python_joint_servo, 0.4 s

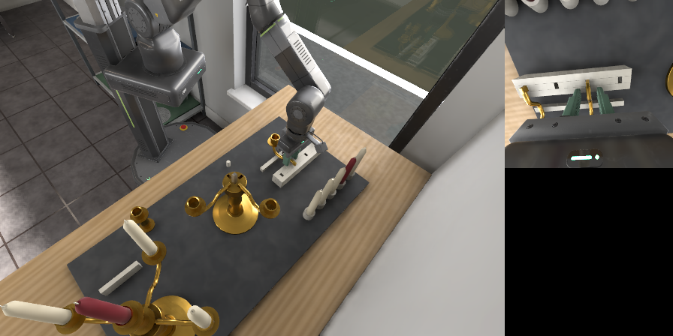R joints 14 62 68 0 50 13, 624 -213 61, 0 0 -100, -46 -89 0, 30. Torso joints 468. Camera 649 -738 742, -16 54 -83, 94 33 4
arm.servo_j([0.253, 1.077, 1.195, 0.002, 0.867, 0.220])
arm.gripper.move(0.030)
torso.move(0.468)

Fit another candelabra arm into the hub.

arm.gripper.move(0.000)
